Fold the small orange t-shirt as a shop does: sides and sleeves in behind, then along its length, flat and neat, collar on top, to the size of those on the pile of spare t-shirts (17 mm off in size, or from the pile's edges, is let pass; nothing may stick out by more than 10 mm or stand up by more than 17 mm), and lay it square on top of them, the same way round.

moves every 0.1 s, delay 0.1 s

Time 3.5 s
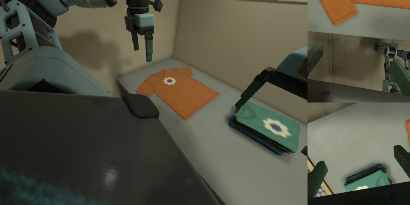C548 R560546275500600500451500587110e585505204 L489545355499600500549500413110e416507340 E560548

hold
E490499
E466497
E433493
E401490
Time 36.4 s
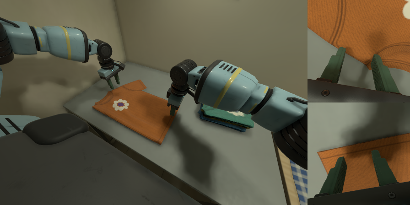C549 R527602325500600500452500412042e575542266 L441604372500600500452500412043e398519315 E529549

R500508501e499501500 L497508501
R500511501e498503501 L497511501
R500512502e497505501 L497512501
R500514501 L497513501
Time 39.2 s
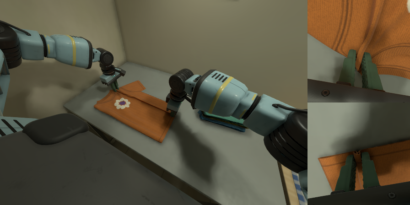C549 R527612326500600500452500412012e574547266 L439613373500600500452500412012e399522317 E529549

R500503500500500500494 L500503500500500500494
R500503500500500500494 L500503500500500500494
R501503500
hold
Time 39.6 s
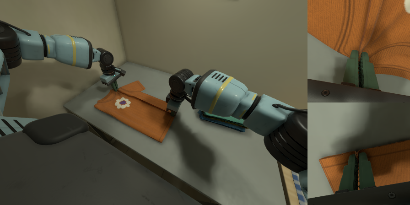C549 R527612326500600500452500412004e574547266 L440613373500600500452500412004e399522317 E529549

hold
hold
hold
hold
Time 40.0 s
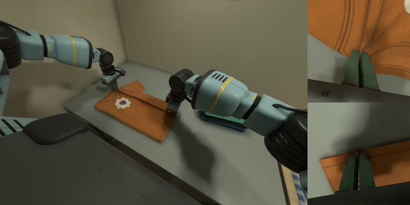C549 R527612326500600500452500412004e574547266 L440613373500600500452500412004e399522317 E529549

hold
hold
hold
hold
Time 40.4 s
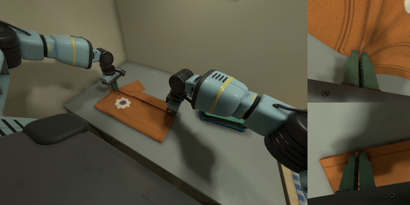C549 R527612326500600500452500412004e574547266 L440613373500600500452500412004e399522317 E529549

hold
hold
hold
hold
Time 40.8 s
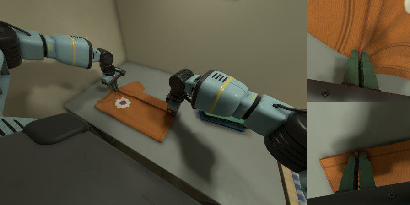C549 R527612326500600500452500412004e574547266 L440613373500600500452500412004e399522317 E529549

hold
hold
hold
hold
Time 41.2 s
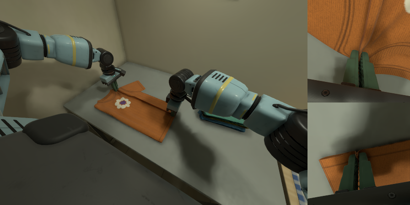C549 R527612326500600500452500412004e574547266 L440613373500600500452500412004e399522317 E529549

hold
hold
hold
hold
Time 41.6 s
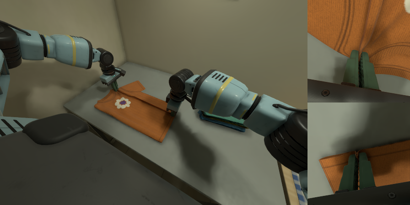C549 R527612326500600500452500412004e574547266 L440613373500600500452500412004e399522317 E529549

hold
hold
hold
hold
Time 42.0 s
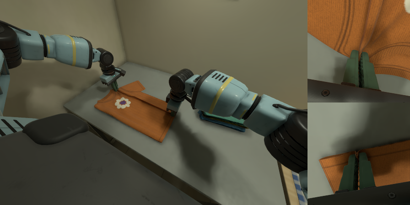C549 R527612326500600500452500412004e574547266 L440613373500600500452500412004e399522317 E529549

hold
hold
hold
hold
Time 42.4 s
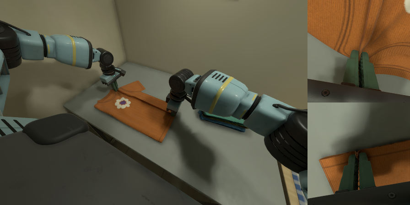C549 R527612326500600500452500412004e574547266 L440613373500600500452500412004e399522317 E529549

hold
hold
hold
hold
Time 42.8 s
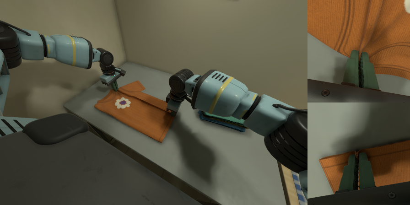C549 R527612326500600500452500412004e574547266 L440613373500600500452500412004e399522317 E529549

hold
hold
hold
hold
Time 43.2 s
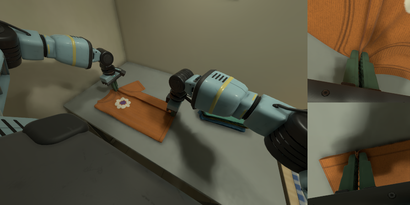C549 R527612326500600500452500412004e574547266 L440613373500600500452500412004e399522317 E529549

hold
hold
hold
hold
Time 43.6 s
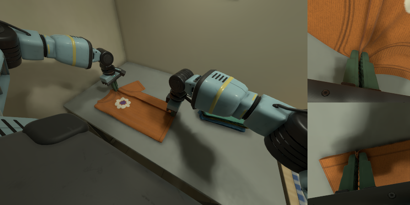C549 R527612326500600500452500412004e574547266 L440613373500600500452500412004e399522317 E529549

hold
hold
hold
hold
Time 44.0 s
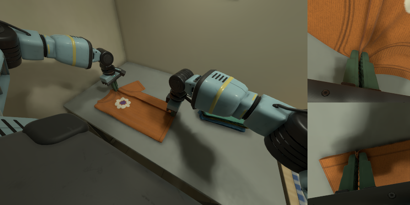C549 R527612326500600500452500412004e574547266 L440613373500600500452500412004e399522317 E529549

hold
hold
hold
hold
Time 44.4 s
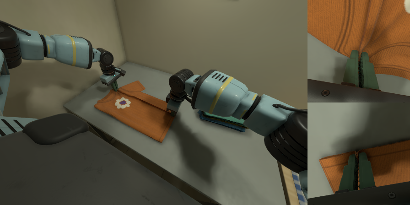C549 R527612326500600500452500412004e574547266 L440613373500600500452500412004e399522317 E529549

R501501500 L500500500
R501497499 L499497499
R500493499 L499493499
R499489498 L498488498
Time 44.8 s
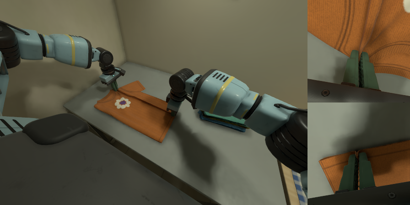C549 R527611325500600500452500412004e574546266 L439612372500600500452500412004e399522317 E529549

R499485497 L498485497
R499482496 L497483497
R498481495 L497481496
R497481494e502487500 L497481494
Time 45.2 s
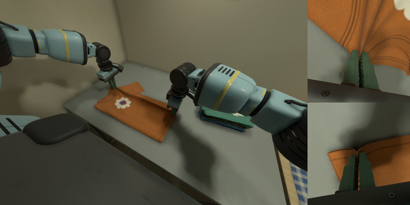C549 R527604324500600500452500412004e576543265 L438605371500600500452500412004e396520314 E529549

R497481493e502486500 L496481493499500500500
R496481492499501500500 L496481492499500501500
R496481492498501501500 L495482491498500501500
R495482491498500501500 L495482491498500501500
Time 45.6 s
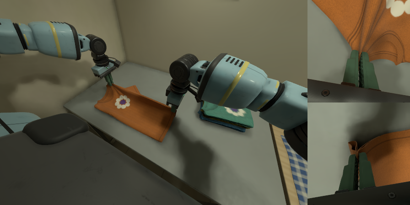C549 R525596321500600499452499412004e577538265 L437597368499600499452499412004e392518311 E529549

R494482490498500501500 L494482490498500501500
R494483489498500501500 L494483489498500501500
R494484489498500501500 L494484489498500501500
R494484489498500501500 L494484489498500501500
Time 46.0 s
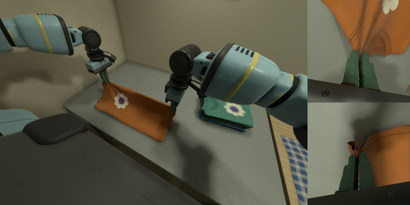C549 R522588316498600496452496413004e578535264 L434589364498600496453496412004e388516308 E529549

R494485488498500501500 L493485488498501501500
R493485487498500501500e502490498 L492485487498500501500
R493486486498500501500 L492485486498500502500
R493486486498500501500 L492486486498500502500
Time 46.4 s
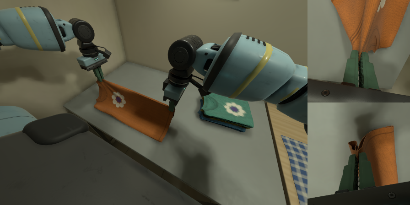C549 R519581311496600494452493413004e579531264 L431582358497600494452493412004e384516304 E529549

R492487485498500501500 L493488485498500501500
R491488485497500501500 L492488485498500501500
R491489484497500501500 L491490485497500501500
R491491484498499501500 L491491484497500501500
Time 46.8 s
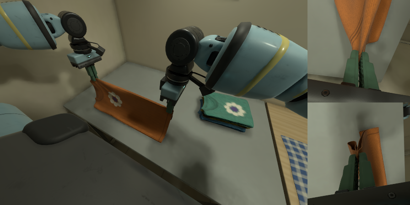C549 R516575305495599490452489413004e579528263 L428576352495600491453490413004e379518300 E529549

R491492484498500501500 L491492484498500502500
R491493483497500501500e501495499 L491493483498500502500e495505495
R491494483497500502500e501495499 L490494483497500501500e490514492
R491494483 L490495482497500501500e489522493
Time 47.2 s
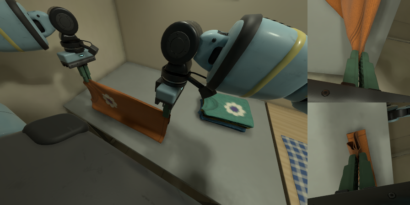C549 R512572297493599487452486413004e580526263 L424573345493599488453486413004e375521296 E529549

R490495483498500501500 L490496483497500502500
R491496484497500501500 L491496484
R493498486497500501500 L492497486498500501500
R494498487498500501500 L493499489498500501500
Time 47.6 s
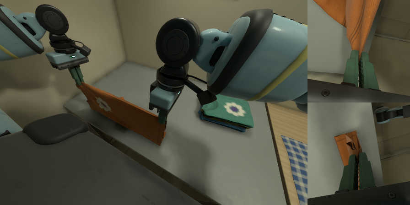C549 R508570291492598485452482414004e580526263 L420571338492599485453483413004e371531293 E529549

R495499491 L495499491
R496499494499500501500 L496499493499500501500
R498500497
hold
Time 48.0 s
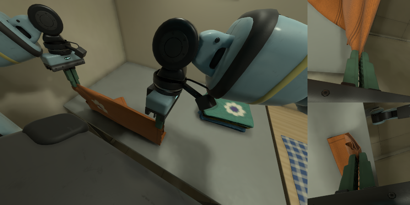C549 R506569287490598483453480414004e580526263 L418571334491598483453481414004e369537292 E529549

hold
hold
hold
hold
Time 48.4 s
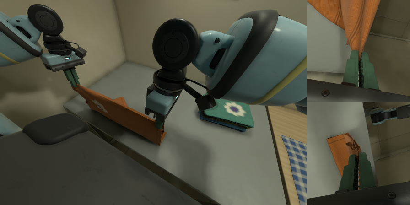C549 R506570287490598482453480414004e580526263 L418571334491598483453480414004e369537292 E529549

hold
hold
hold
hold
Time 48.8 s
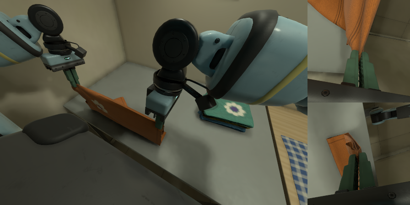C549 R506570287490598482453480414004e580526263 L418571334491598483453480414004e369537292 E529549

hold
hold
hold
hold
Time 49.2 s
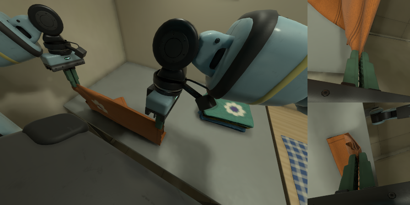C549 R506570287490598482453480414004e580526263 L418571334491598483453480414004e369537292 E529549

hold
hold
hold
hold
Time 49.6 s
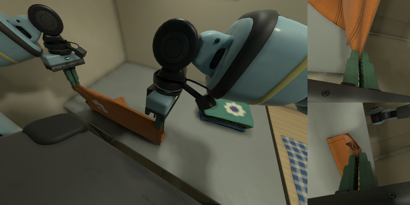C549 R506570287490598482453480414004e580526263 L418571334491598483453480414004e369537292 E529549

hold
hold
hold
L501500500
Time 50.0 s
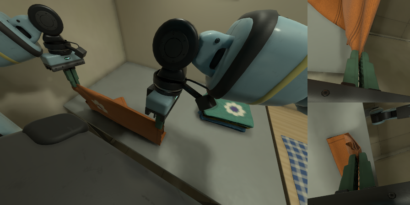C549 R506570287490598482453480414004e580526263 L418571334491598483453480414004e369537292 E529549

hold
hold
hold
hold
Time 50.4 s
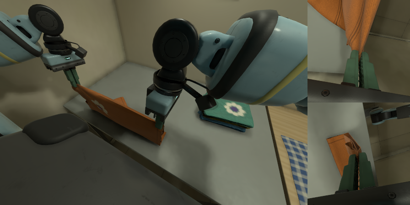C549 R506570287490598482453480414004e580526263 L418571334490598483453480414004e369537292 E529549

Re501500500 Le500441485
R500500499 Le502428482
R499499497501500499500 L494498497e500435477
R497499494502500499500 L490498492502498498500e496460475
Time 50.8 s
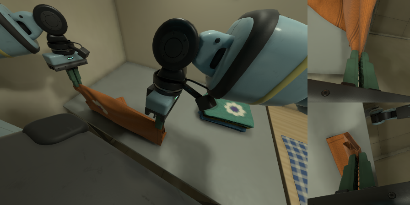C549 R506569286490598482453480414004e580526262 L419571334489598483452480415004e370526291 E529549

R495499491502500499500 L492499491e494486482
R495499491502500499500 L495500492502500499500e494495486
R495499492502500499500 L495499492502500499500
R495499491502500499500 L496499491502500499500
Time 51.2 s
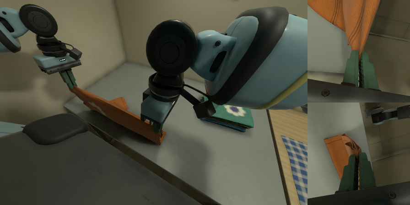C549 R504569283492599486452484414004e580524262 L416570330492599486453484413004e368515282 E529549

R497499493502500499500 L496499493502500499500
R499500497
hold
hold
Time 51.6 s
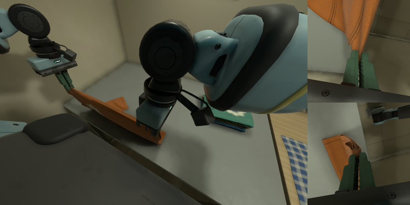C549 R503569281493599488452486413004e579523262 L415570328493599488452486413004e367513277 E529549

hold
R500500500
hold
hold
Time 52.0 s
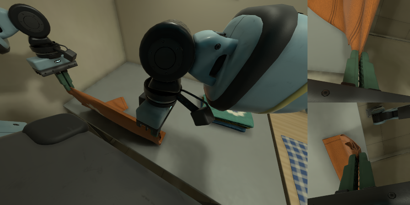C549 R503569281493599488452486413004e579523262 L415570328493599488452486413004e367513277 E529549

hold
hold
hold
hold
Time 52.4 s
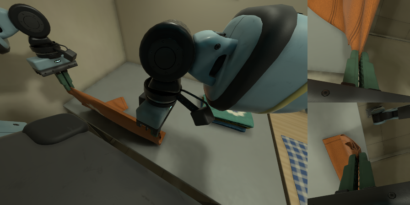C549 R503569281493599488452486413004e579523262 L415570328493599488452486413004e367513277 E529549

R500503500499500500500 L500503500499500501500
R500506501498500501500 L501506501498500501500
R501508503497500502500 L502508503497500501500
R503508505496500502500 L502508505496500502500
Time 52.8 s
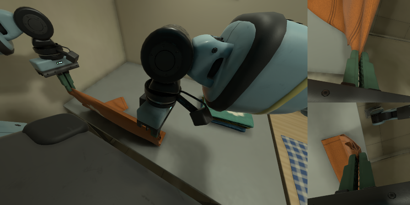C549 R503571281492599486452484414004e579525263 L415572328492599486452484413004e367514279 E529549

R505507508496500502500 L504507508496500502500
R506506511497500502500 L506505511497499502500e507510519
R507505513497500501500 L506505512497499502500e511497517
R507504512497500501500 L506505512498500502500
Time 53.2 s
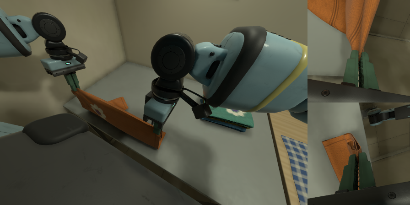C549 R505573284489598481453478414004e580529263 L417574331490598481453478414004e369519286 E529549

R507505511498500501500 L507505512498500501500
R506506511498500501500 L507505511498500501500
R506507511498500501500 L506506511498500501500
R506507510498500501500 L506507511498500501500
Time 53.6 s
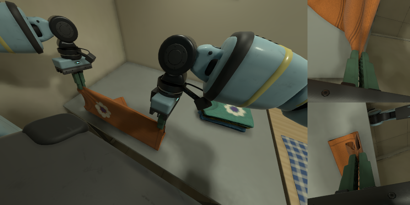C549 R508576290488596477453473416004e580531263 L420577337487596477454474415004e375515292 E529549

R506507510499500501500 L505507510
R505507510499500501500 L505507509499500501500
R504506508e500502500 L504506508
R503504505e500500500 L503504506499500500500
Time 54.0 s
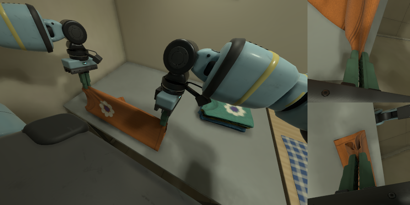C549 R510579294486596474454471416004e580534264 L422580341486596474455471416004e380511297 E529549

R501502502e500499500 L502502503
hold
hold
hold
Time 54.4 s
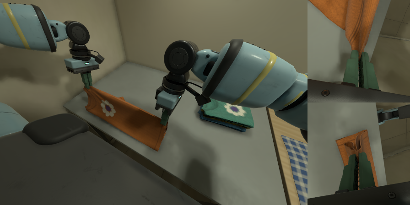C549 R511580295486596475454471416004e580534264 L423581343486596474454470416004e382510299 E529549

hold
R500500500499500500500
hold
hold
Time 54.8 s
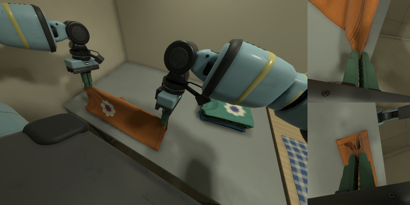C549 R511580295486596474454470416004e580534264 L423581343486596474454470416004e382510299 E529549

hold
hold
hold
R501502502 L500502501
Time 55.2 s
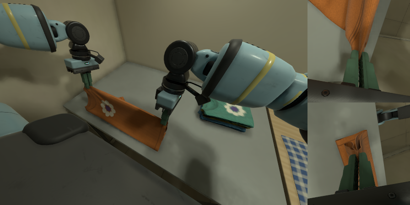C549 R511580295486595474454470416004e580534264 L423581343486596474454470416004e382510299 E529549

R502504503500500501500 L501504502499500501500
R502507504499500501500 L502507504
R504510506498500501500 L504509506499500501500
R504512507498500501500 L504512508498500501500
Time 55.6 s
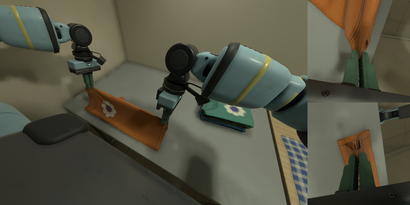C549 R511581296485595473454469417004e580535264 L423583343485595473455469416004e384510301 E529549

R504513508498500501500 L504513509498500501500
R505514509498500501500 L505514509498500501500
R505514509498500501500 L505513509
R505513508498500501500 L505513509498500501500
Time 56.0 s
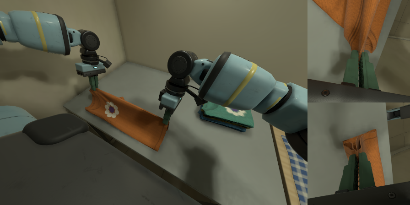C549 R513588300483594470455466418004e579540264 L425589347484594470455465417004e390510306 E529549

R505513508 L505513509498500501500
R505514509499500501500 L505514508498500501500
R505514509498500501500 L505514508498500501500
R505513509498500501500 L505513509
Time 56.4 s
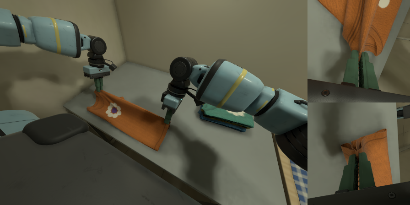C549 R516594304482593467455463419004e577544265 L427595351482593467456462419004e396511311 E529549

R505512510 L505512510
R506512510 L505511511500500500500
R506511511e493502502 L506511511
R506510512e492499503 L507510512
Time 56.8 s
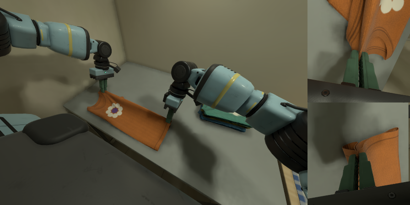C549 R518599308481592466456461419004e575547265 L430600356482592466456461419004e402514316 E529549

R507509513e492502502 L507510513
R507509513e492505501 L507510512501500500500
R507509512501500499500e491503502 L507508513
R507510512502500499500 L506509513501500499500
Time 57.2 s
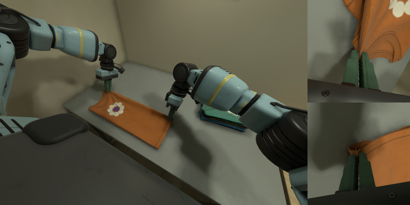C549 R521603313481592466456461419004e571548266 L433604360482592466456462419004e408517320 E529549

R506508513502500499500 L507508513502500499500
R506507511502500499500 L506507511502500499500
R506506509502500499500 L505506509502500499500
R504505508 L504505507502500499500
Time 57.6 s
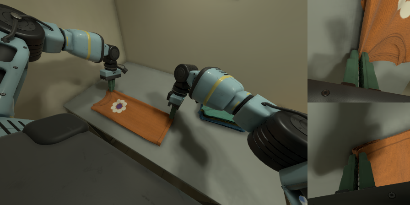C549 R524607319483593469455464418004e567549267 L436608366483593468455464418004e413520323 E529549

R503503506501500499500 L503503506
hold
hold
hold
